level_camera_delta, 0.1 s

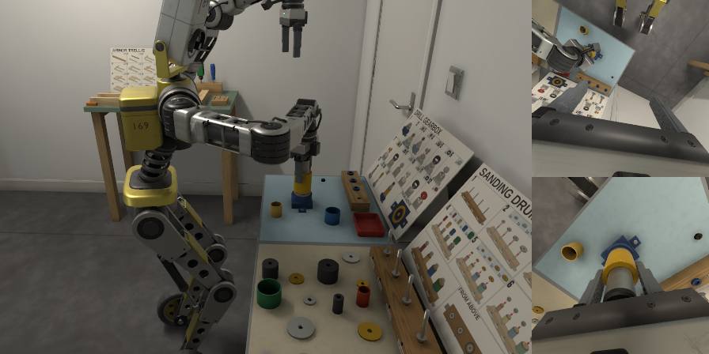R 118 512 1090, 0 100 0, 49 0 87, 54. L 78 161 1252, 0 100 0, -23 0 97, 110. Base. Camera 613, 0 43 90, 100 0 0

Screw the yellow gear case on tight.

R500500500500553500493 L500500500 B500500500
